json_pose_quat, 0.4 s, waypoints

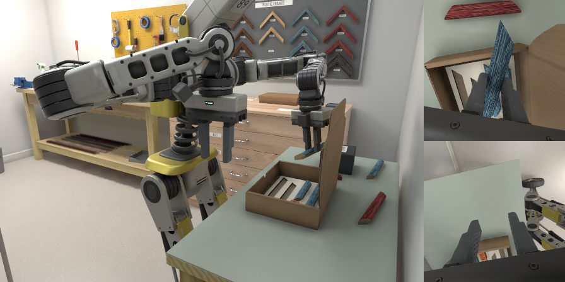R 333 -339 222, 0 0 -100, -100 -7 0, 40. L 404 97 130, 13 5 -99, 95 -31 11, 21. Base. Camera 646 -805 417, -55 79 -29, 82 57 -1
{"right": {"position": [0.333, -0.339, 0.222], "rotation": [0.000, 0.731, -0.682, -0.002], "gripper": 0.040}, "left": {"position": [0.404, 0.097, 0.130], "rotation": [0.019, 0.806, 0.588, 0.066], "gripper": 0.021}, "base": [0.000, 0.000, 0.000]}

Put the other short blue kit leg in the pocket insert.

{"right": {"position": [0.333, -0.339, 0.221]}, "left": {"position": [0.393, -0.024, 0.101], "rotation": [0.043, 0.688, 0.719, 0.084], "gripper": 0.001}}
